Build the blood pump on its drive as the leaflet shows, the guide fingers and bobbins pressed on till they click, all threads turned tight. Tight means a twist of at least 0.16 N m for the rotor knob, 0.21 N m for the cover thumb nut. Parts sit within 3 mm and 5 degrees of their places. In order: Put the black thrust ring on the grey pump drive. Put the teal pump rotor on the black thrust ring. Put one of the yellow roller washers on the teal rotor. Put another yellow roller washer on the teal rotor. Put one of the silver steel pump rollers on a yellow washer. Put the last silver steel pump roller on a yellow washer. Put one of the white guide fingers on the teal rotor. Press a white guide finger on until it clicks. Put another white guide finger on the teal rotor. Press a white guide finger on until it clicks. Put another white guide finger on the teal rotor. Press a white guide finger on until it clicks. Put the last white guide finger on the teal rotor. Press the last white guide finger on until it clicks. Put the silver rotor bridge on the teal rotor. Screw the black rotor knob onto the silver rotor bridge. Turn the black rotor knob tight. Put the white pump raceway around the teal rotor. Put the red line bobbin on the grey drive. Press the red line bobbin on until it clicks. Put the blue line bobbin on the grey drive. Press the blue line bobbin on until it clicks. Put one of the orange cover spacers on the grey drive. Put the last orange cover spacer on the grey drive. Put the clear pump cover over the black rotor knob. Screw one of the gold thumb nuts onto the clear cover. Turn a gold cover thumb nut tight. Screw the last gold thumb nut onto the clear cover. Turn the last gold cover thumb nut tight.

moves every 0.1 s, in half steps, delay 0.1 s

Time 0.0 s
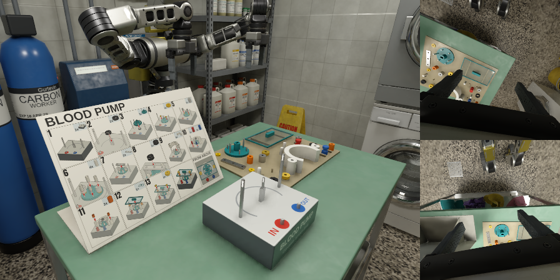C523 R477544497500600500556500583110e423501451 L548538528500600500556500583110e549500598

hold
R500494500 L500494500
R500480500e500482500 L500480500e500482500
R500464500e500464500 L500464500e500464500
R500458500e500456500 L498458500e500456500
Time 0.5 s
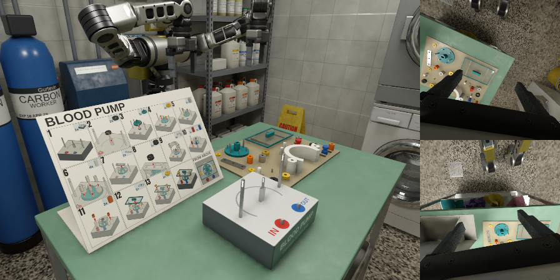C523 R477541497500600500556500583110e423500451 L549535528500600500556500583110e549498598

R500464500e500460500 L500464500e500460500
R500476500e500472500 L500476500e502472500
hold
hold
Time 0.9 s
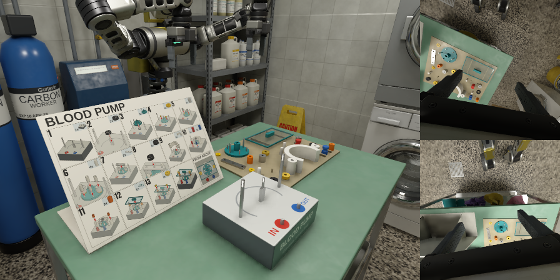C523 R477534497500600500556500583110e423491451 L548528528500600500556500583110e549490598

hold
hold
hold
B500500496
B500500486
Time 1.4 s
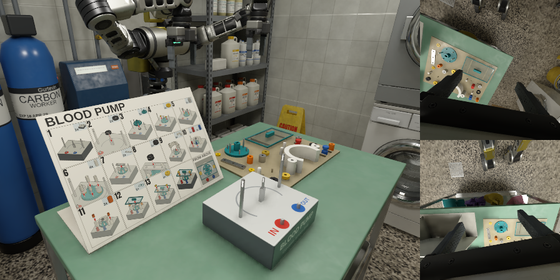C523 R477534497500600500556500583110e423491451 L548528528500600500556500583110e549490598

B500500474
L498500498 B500500463
B500500454
L500500498 B500500445
